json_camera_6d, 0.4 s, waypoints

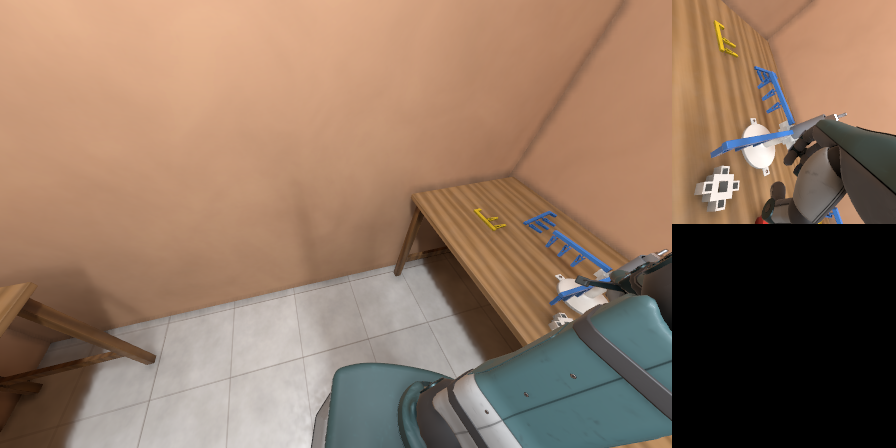R 677 198 558, 23 79 57, 71 -54 45, 15, tips 17 26 107, 18 68 108, 6 44 74. Base. Head 8 46. Camera 719, 0 -69 -72
{"arm": {"position": [0.677, 0.198, 0.558], "rotation": [-0.663, -0.304, 0.684, 0.712, -0.538, 0.451], "gripper": 0.015, "thumb": [0.017, 0.026, 0.107], "index": [0.018, 0.068, 0.108], "middle": [0.006, 0.044, 0.074]}, "base": [0.000, 0.000, 0.000], "head": [0.133, 0.810]}

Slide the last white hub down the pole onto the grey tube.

{"arm": {"position": [0.682, 0.271, 0.573], "rotation": [-0.282, -0.719, 0.636, 0.958, -0.248, 0.143], "gripper": 0.015, "thumb": [0.017, 0.026, 0.107], "index": [0.018, 0.068, 0.108], "middle": [0.006, 0.044, 0.074]}, "base": [0.000, 0.000, 0.000], "head": [0.133, 0.810]}
